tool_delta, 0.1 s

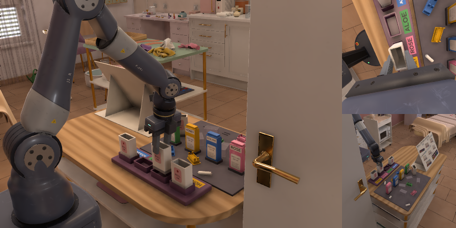R -57 516 984, -13 98 15, 73 -1 68, 33. Base. Camera 647, -2 38 93, 100 5 0

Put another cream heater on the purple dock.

R498498510500500500467 B500500500
